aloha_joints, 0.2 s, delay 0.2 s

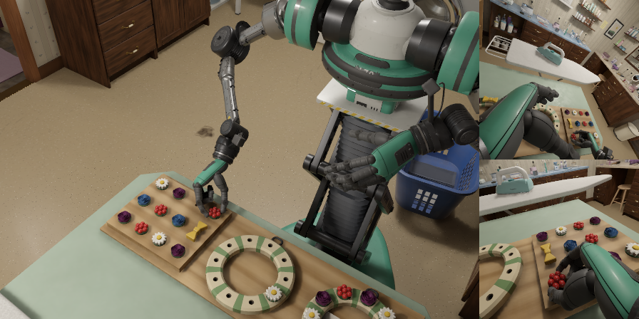R joints 0 56 -32 116 -2 -41 118, 471 -222 43, 42 53 -73, 78 -62 0, 17, tips 15 24 124, 15 68 125, 6 43 71, -10 40 64, -21 40 57. L joints 27 45 -10 132 71 -65 77, 432 76 374, -2 -90 -44, -99 -3 12, 96, tips 15 12 123, 21 -106 124, 4 -106 125, -13 -107 122, -28 -104 102. Torso joints 331. Camera 1141 282 1021, -61 -39 -69, -54 84 1
[0.476, 0.794, -0.175, 2.296, 1.243, -1.138, 1.348, 1.00, 0.015, 0.012, 0.123, 0.021, -0.106, 0.124, 0.004, -0.106, 0.125, -0.013, -0.107, 0.122, -0.028, -0.104, 0.102, 0.005, 0.984, -0.554, 2.018, -0.031, -0.712, 2.060, 0.17, 0.015, 0.024, 0.124, 0.015, 0.068, 0.125, 0.006, 0.043, 0.071, -0.010, 0.040, 0.064, -0.021, 0.040, 0.057, 0.331]

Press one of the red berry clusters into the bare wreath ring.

[0.475, 0.794, -0.175, 2.296, 1.243, -1.138, 1.348, 1.00, 0.015, 0.012, 0.123, 0.021, -0.106, 0.124, 0.004, -0.106, 0.125, -0.013, -0.107, 0.122, -0.028, -0.104, 0.102, 0.027, 1.011, -0.541, 2.082, 0.024, -0.772, 2.039, 0.02, 0.016, 0.041, 0.119, 0.017, 0.052, 0.120, 0.006, 0.043, 0.067, -0.010, 0.040, 0.059, -0.021, 0.040, 0.055, 0.331]
